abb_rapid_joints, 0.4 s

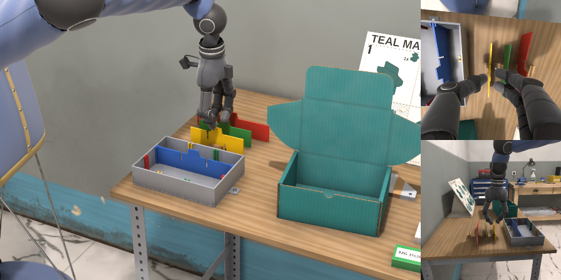R joints 123 9 -107 104 -67 27 106, 666 150 95, 2 7 -100, 17 98 7, 13, tips 0 -18 176, 15 17 178, -15 17 178. Torso joints 448. Camera 1142 -1302 924, -28 82 -50, 95 31 -2
MoveAbsJ [122.8,8.9,-106.9,103.8,-66.8,27.1,106.4], vmax, fine, tool0;
g_MoveTo 12.8;
Set_thumb [0.0,-18.4,176.4];
Set_index [15.2,16.9,177.9];
Set_middle [-15.2,16.9,177.9];
Set_torso [447.9];

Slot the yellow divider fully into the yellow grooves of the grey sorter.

MoveAbsJ [121.1,8.9,-107.4,104.4,-66.2,25.1,106.7], vmax, fine, tool0;
g_MoveTo 12.6;
Set_thumb [0.0,-17.9,176.4];
Set_index [15.2,17.0,177.8];
Set_middle [-15.2,17.0,177.9];
